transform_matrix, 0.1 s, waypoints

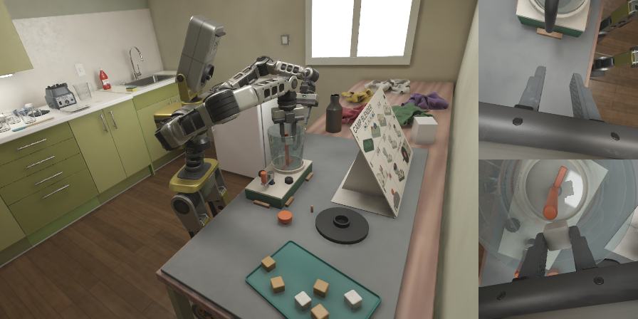R 442 -43 1148, 0 0 -100, 92 39 0, 30. L 459 188 1127, -14 -49 -86, -96 28 0, 33. Base. Camera 620 -995 1589, -34 82 -47, 94 32 -12
right matrix: -0.388 0.922 -0.002 0.442 0.922 0.388 0.002 -0.043 0.002 -0.001 -1.000 1.148; gripper: 0.030
left matrix: -0.240 -0.961 -0.137 0.459 -0.827 0.276 -0.489 0.188 0.508 -0.005 -0.862 1.127; gripper: 0.033
base: 0.000 0.000 0.000

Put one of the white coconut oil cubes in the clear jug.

right matrix: -0.387 0.922 0.000 0.441 0.922 0.387 0.005 -0.043 0.005 0.002 -1.000 1.105; gripper: 0.027
left matrix: -0.236 -0.962 -0.139 0.459 -0.828 0.274 -0.489 0.189 0.508 0.000 -0.861 1.127
